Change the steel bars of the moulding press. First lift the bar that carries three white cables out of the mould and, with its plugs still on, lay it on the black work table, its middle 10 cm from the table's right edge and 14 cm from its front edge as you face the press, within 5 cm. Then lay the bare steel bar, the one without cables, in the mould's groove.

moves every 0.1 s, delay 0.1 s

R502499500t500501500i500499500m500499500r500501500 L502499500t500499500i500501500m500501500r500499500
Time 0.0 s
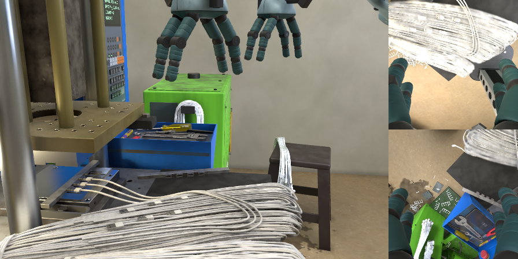C516 R544516468500600500419500441112t519434631i519566631m481566631r481434631e619473476 L498517399500600500581500559112t519566631i519434631m481434631r481566631e523474328

R501501499501498500500t500512500i500488500m500488500r500512500 L502499500500505500500t500488500i500512500m500512500r500488500
R500504498503495500500 L501499500500512500500
R498508496506491500500t500511499i500489499m500489499r500511499 L501500499500524500500t500489500i500511500m500511500r500489500
R496511495508488500500t500511499i500490499m500490499r500510499 L501500499500536500500t500489500i500511500m500511500r500489500
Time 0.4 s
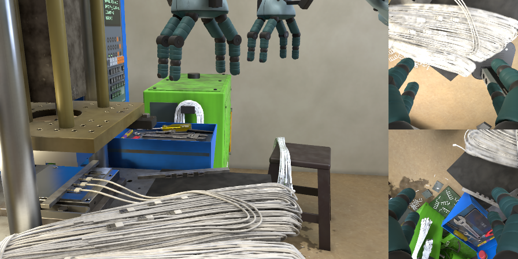C516 R543517468500600502421502438094t519445631i519556632m481556632r481444632e619473476 L498517399500600500585500552095t519555631i519444631m481444631r481556631e523475328

R495513494509485500500t500512500i500489500m500489500r500511500 L502500499500548500500t500489500i500511500m500511500r500489500
R494514494510484500500t500513500i500488500m500488500r500512500 L502499500500558500500t500489500i500511500m500511500r500489500e497505501
R494514494510484500500t500513500i500488500m500488500r500512500 L502499500500564500500t500489500i500511500m500511500r500489500e498502501
R495513494510484500500t500512500i500488500m500488500r500512500 L502499500500567500500t500489500i500511500m500511500r500489500e501497500
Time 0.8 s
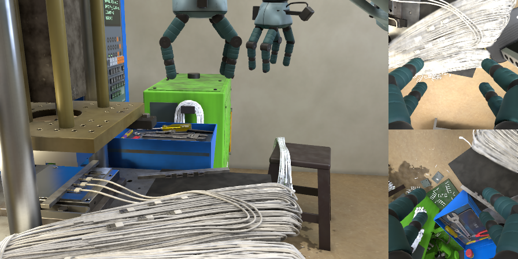C516 R541521466500599513433509426067t519460631i519543631m481543631r481457631e617474474 L498517399500600500600500497070t519542631i519456631m481456631r481544631e521479328

R495513494510484500500t500511500i500488500m500488500r500512500 L502499499500568500500t500489500i500511500m500511500r500489500e499501501
R495514494510483501500t500505500i500489500m500489500r500511500 L501499499500568500500t500494500i500512500m500512500r500489500e501498500
R495514493510483500500t500504500i500495500m500495500r500505500 L501499499500568500500t500495500i500505500m500505500r500495500e499501501
R495514493510484500500t500501500i500499500m500499500r500501500 L501499500500568500500t500496500i500505500m500505500r500495500e501498500
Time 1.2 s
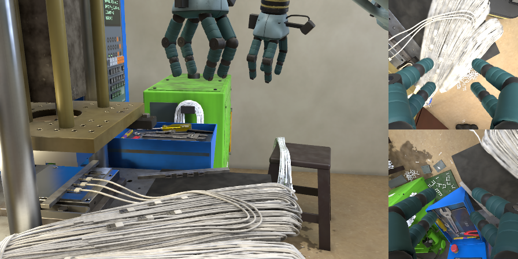C516 R538526464496597524449519416043t519471631i519530631m481530631r481470631e615474471 L498517399500600500566500425046t519531632i519469632m481469632r481532632e521478328

R495514494510484500500t500508499i500491498m500491498r500509498 L502500500500569500500t500495499i500506499m500506499r500493499e499502500
R495514494510484501500t500501500i500498500m500498500r500502500 L502500500500569500500t500489497i500517496m500517496r500483496e501498500
R495514494510483501500t500506499i500489498m500489498r500511498 L502499500500569500500t500499500i500501500m500501500r500499500e499502500
R495514494510484500500t500497501i500502501m500502501r500498501 L502499500500568500500e500498501
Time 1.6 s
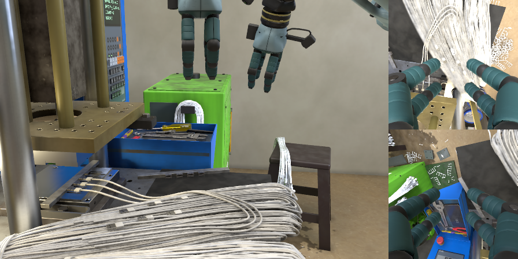C516 R536531463491593535466530411034t519475631i519525631m481525631r481475631e613475470 L498517399500600500491500400027t519522630i519479630m481479630r481521630e521478328

R495514494510484500500 L501499499500567500500t500505501e499501500
R495514494510484500500 L501500499500564500500e501497500
R495514494510484500500 L501499499500558500500i500499500m500499500r500501500
R495514494510483500500i500501500m500501500r500499500 L502499500500549500500e499501501
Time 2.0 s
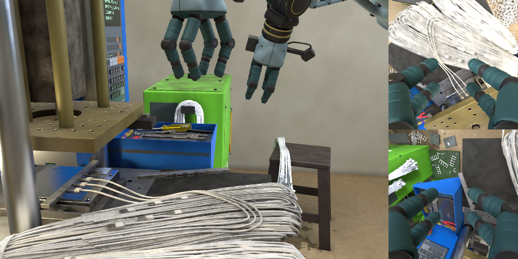C516 R533536461483589543484541410037t519473632i519526631m481526631r481473631e612475468 L498517399500600500423501436037t519527631i519473631m481473631r481527631e521478328

R495514495510484500500 L501503500500539502500e502498499
R495514494510483500500 L499510500500530506500
R496514494510484500500 L496519500500524510500e505501493
R496514494510484500500e496508499 L494526500500520514500
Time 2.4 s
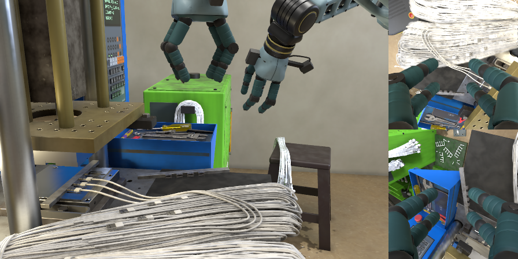C516 R531541459475583549501551414038t519473632i519527631m481527631r481473631e611476466 L498519399497600501403497478038t519527631i519473631m481473631r481527631e521478327

R495514495510484500500e496513502 L491531500500517517500
R495514495510483500500e496517505 L490534501500514519500
R495514495510483500500e497518506 L488535501500512521500
R495515494510484500500e497519505 L487536501500510522500
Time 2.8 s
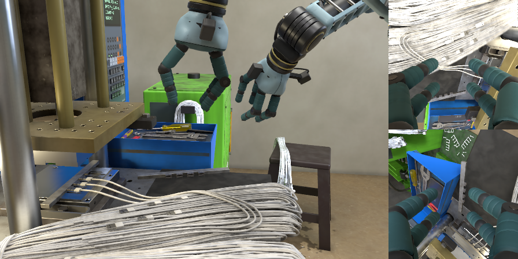C516 R528546458465577553518561423038t519473632i519527631m481527631r481473631e610480467 L494530400478597503403478498038t519527631i519473631m481473631r481527631e524478324

R495515494510484501500e497519505 L487535501500509523500
R495515494510484501500e498519505 L486533501500508523500
R495514495510483500500e499519506 L485532501501506523500
R495514496510484500500e500521507 L484531501501504524500
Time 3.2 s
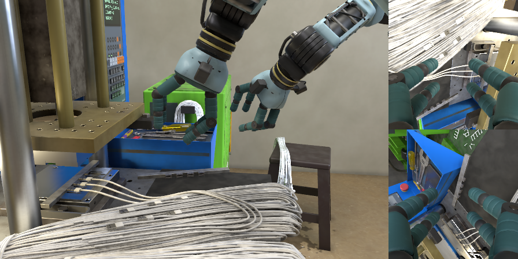C516 R526551456454571554531570436038t519473632i519527631m481527631r481473631e609486469 L488543400454588506412453508038t519527631i519473631m481473631r481527631e526476323

R495514495510484500500e501520507 L484529501502503524500
R495514495510484500500e501519506 L484527502502502523500
R496513495509485500500e501517505 L484524503502502522500
R497511496507487500500e501516505 L484522502502501520500
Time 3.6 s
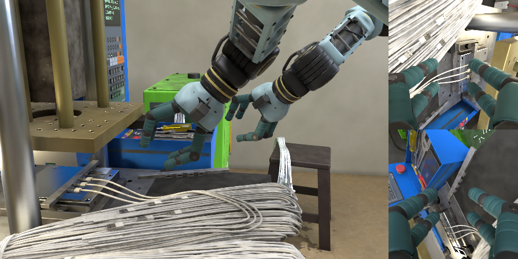C516 R523557454444564552544577454038t519473632i519527631m481527631r481473631e609494471 L480554401430571510430429510038t519527631i519473631m481473631r481527631e521481327

R498507497505491501500 L486518502503500518500
L488514501503500515500
L493509500502500511500
L497504500
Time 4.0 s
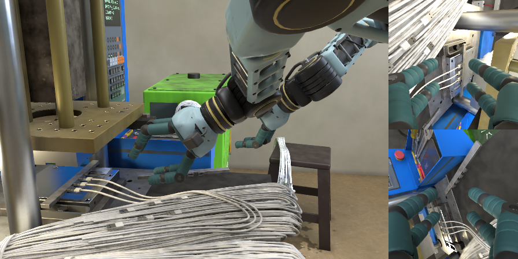C516 R522559453439561550547579461038t519473632i519527631m481527631r481473631e609496472 L476559402419558512443418509038t519527631i519473631m481473631r481527631e517488329

hold
hold
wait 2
L501499499
R502499500 L502498499
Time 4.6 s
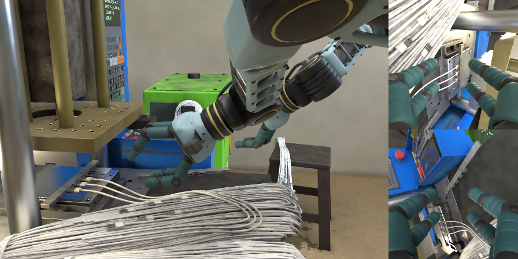C516 R522559453439561550547579461038t519473632i519527631m481527631r481473631e609496472 L475559402417555513446416509038t519527631i519473631m481473631r481527631e517491329

hold
hold
R502499500
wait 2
R508498505 L501499500508494500500
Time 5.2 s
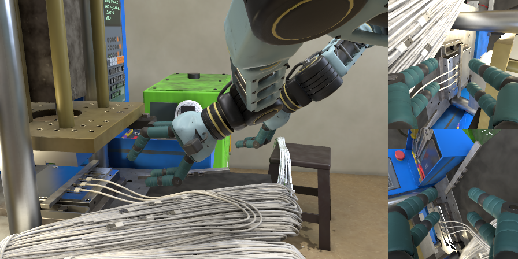C516 R522559453439561550547579461038t519473632i519527631m481527631r481473631e610496472 L475559402417555513446416509038t519527631i519473631m481473631r481527631e517490329

R515496511499501499500 L501499500518488498500
R525494518 L501499500531480496500
R531492524498501498500 L502499500540474495500
R535491527498501498500 L502499500549468494500
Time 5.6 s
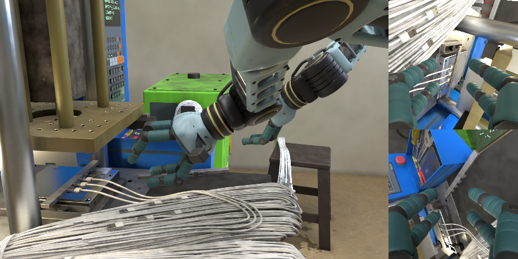C516 R528558457440562550547578460038t519473632i519527631m481527631r481473631e612495476 L475559402417555513444419480038t519527631i519473631m481473631r481527631e517491329

R536491528498501498500 L502499500553465493500
R536491528499502498500 L501499500556464492500
R536492528499502497500 L501499499557463492500
R536491528499502497500 L501499499557463492500
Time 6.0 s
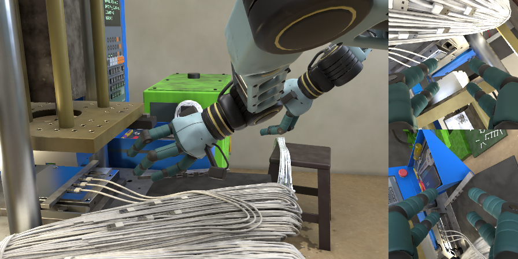C516 R540555467441564549549577458038t519473632i519527631m481527631r481473631e622490487 L475559402417554513460457419038t519527631i519473631m481473631r481527631e517492328

R536491528498501497500 L501499499557463492500
R536491528498501498500 L501499500553466493500
R536492528498502498500 L502499501547469494500
R536492528498502498500 L505500509537475496500
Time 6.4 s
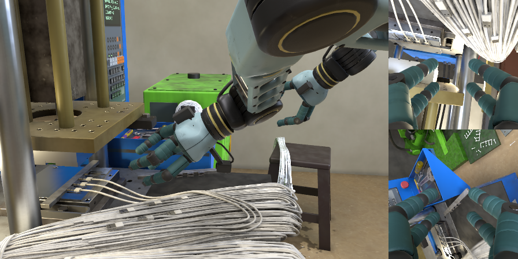C516 R552552476444567548550574456038t519473632i519527631m481527631r481473631e635487495 L475559402417554513499521402038t519527631i519473631m481473631r481527631e517493327

R536492528498502497500e541488514 L509501518529481497500
R536492528 L514502531523485499500
R536492528499501497500 L518502541520486501500
R537492528499501498500 L520503550520486502500
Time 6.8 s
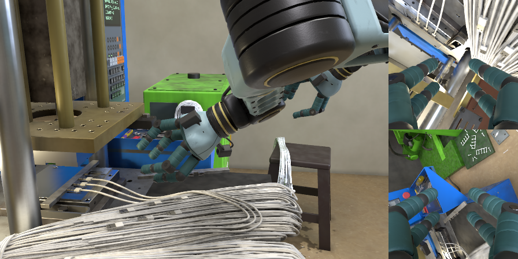C516 R564549485446569548551572453038t519473632i519527631m481527631r481473631e649483501 L478559409416553512522553418038t519527631i519473631m481473631r481527631e515500330

R537491529498502498500 L520505555520486502500
R536491529498502498500 L519506558520487503500
R536491528498502497500 L518507559519487503500e505558562
R536492527 L516508558519488504500
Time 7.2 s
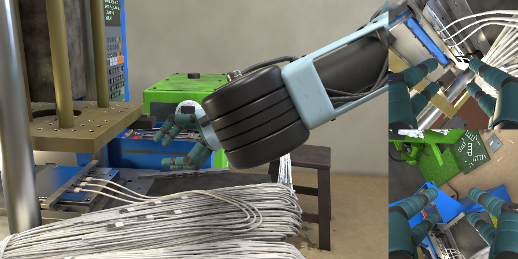C516 R576546495448571547552570451038t519473632i519527631m481527631r481473631e666482503 L484561428413549510533571438038t519527631i519473631m481473631r481527631e512525346

R535492527499501498500 L513508556519488504500
R531493524499501498500 L509509553520489504500
R524494518499501498500 L505510550519489504500
R515496510 L501512546518490505500
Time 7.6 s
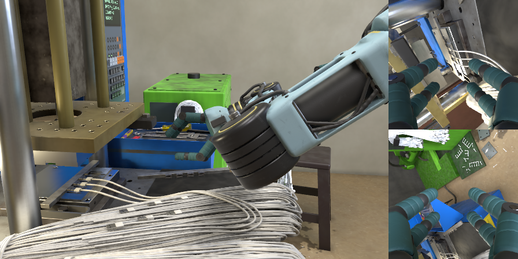C516 R588544504450573546553568449038t519473632i519527631m481527631r481473631e684483501 L488564447410544507538584461038t519527631i519473631m481473631r481527631e517540367

R507498504 L498513543517491505500
L495513538516492505500
L493513534515494504500
L491511529513495504500e513501529
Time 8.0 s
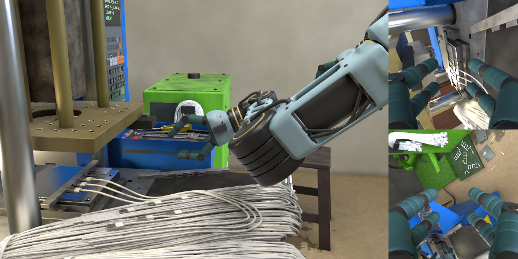C516 R590543506451574546554567449038t519473632i519527631m481527631r481473631e689484500 L487568462408538503537591483038t519527631i519473631m481473631r481527631e524546383

L491510524511496503500
L491509518508497502500
L493507512506498502500
L495504506
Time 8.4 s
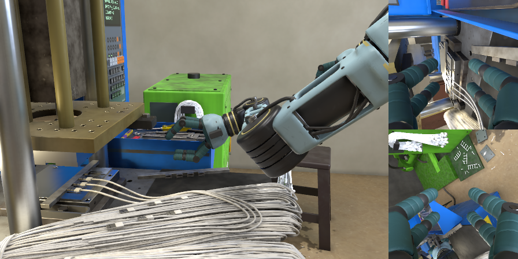C516 R590543506451574546554567449038t519473632i519527631m481527631r481473631e688483500 L485572470406535502535594497038t519527631i519473631m481473631r481527631e529546392

hold
L499500500
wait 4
L499500498
R500500499
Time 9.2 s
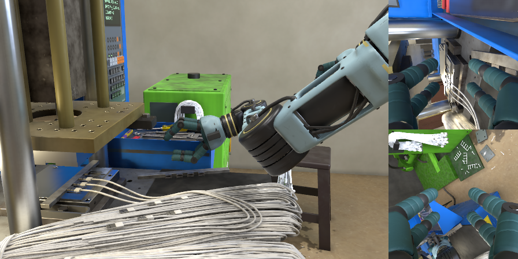C516 R590543506451574546554567449038t519473632i519527631m481527631r481473631e688483500 L484573472406534503534594499038t519527631i519473631m481473631r481527631e530546394

hold
hold
R500499499
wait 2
R500500499 L500499499
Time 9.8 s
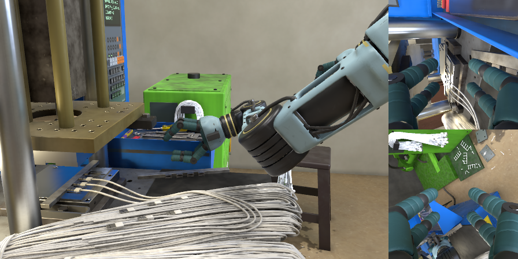C516 R590543506451574546554567449038t519473632i519527631m481527631r481473631e688483500 L484573472406534503534594499038t519527631i519473631m481473631r481527631e530546394

R500502499e498500500 Le499501501
R500505499e499503500 Le498504501
R500509499e499508500 L500499499e497507501
R500512499e499512500 Le497510501
R501516499e499516500 Le496512501
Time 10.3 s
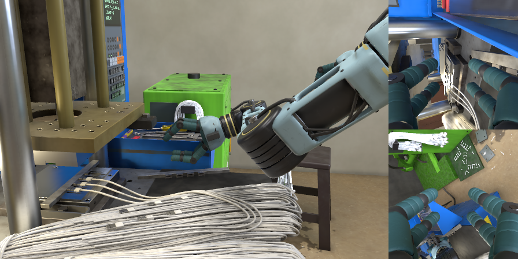C516 R590545506451574546554567449038t519473632i519527631m481527631r481473631e688484500 L483573472406534503534594499038t519527631i519473631m481473631r481527631e529547394

R501518499e500519500 L500499499e496514501
R501521499e500522500 Le495516502
R500523499e499524500 Le495517502
R500525499e499525500 Le495518503
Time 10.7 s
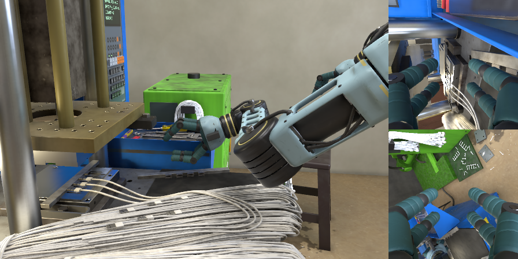C516 R590551506451574546554567449038t519473632i519527631m481527631r481473631e688490500 L483573471406534503534594499038t519527631i519473631m481473631r481527631e527552393

R500525499e499526500 Le495518503
R500526499e499526500 Le495518503
R500526499e499526500 Le495518504
R500526499e499526500 Le496518504
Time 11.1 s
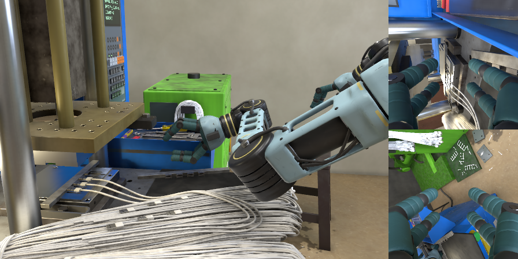C516 R590560506451574546554567449038t519473632i519527631m481527631r481473631e688499500 L483573472406534503534594499038t519527631i519473631m481473631r481527631e525558394

R500525499e500526500 Le496518504
R501523499e500525500 Le496518505
R501521499e500524500 Le496517505
R501519499e500521500 L500500500e497514505
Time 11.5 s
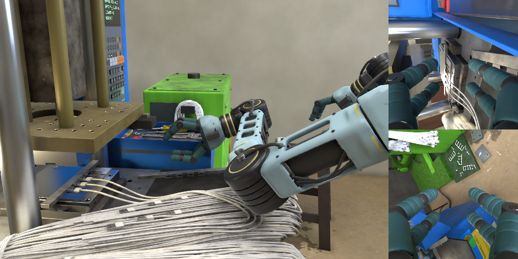C516 R590569506451574546554567449038t519473632i519527631m481527631r481473631e688508500 L483573471406534503534594499038t519527631i519473631m481473631r481527631e524564395

R500516499e499518500 Le498511504
R500514499e499514500 Le499509504
R500510499e498510500 L501500499
R500507499e498506500
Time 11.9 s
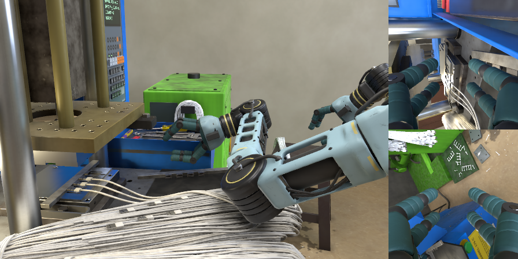C516 R590575506451574546554567449038t519473632i519527631m481527631r481473631e688515500 L483573472406534503534594499038t519527631i519473631m481473631r481527631e523569396

Re500505501
R500501499
hold
hold
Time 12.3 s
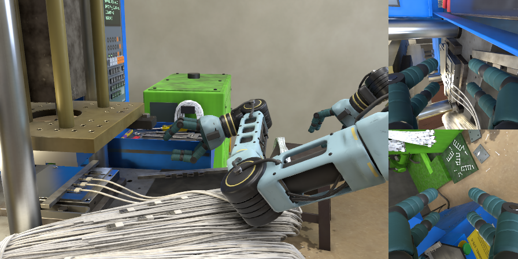C516 R590577506451574546554567449038t519473632i519527631m481527631r481473631e688517500 L483572471406534503534594499038t519527631i519473631m481473631r481527631e522570396

hold
Le497496501
L500500500e489484500
Le482470500
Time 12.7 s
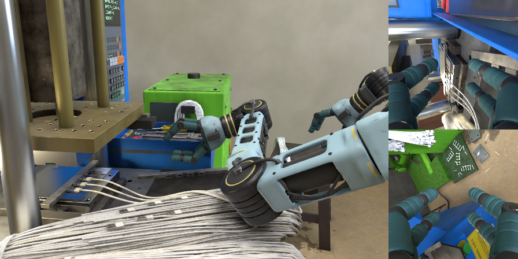C516 R590577506451574546554567449038t519473632i519527631m481527631r481473631e688517500 L484573472406534503534594499038t519527631i519473631m481473631r481527631e522570396

Le479460500
L500498498e481457501
R501500499 Le484455503
Le488455505
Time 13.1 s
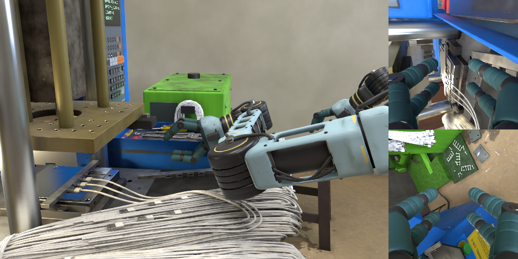C516 R590577506451574546554567449038t519473632i519527631m481527631r481473631e688517500 L484573472406533503533594499038t519527631i519473631m481473631r481527631e516558396

Le491453505
Le495455506
L499499498e499460509
Le500472505
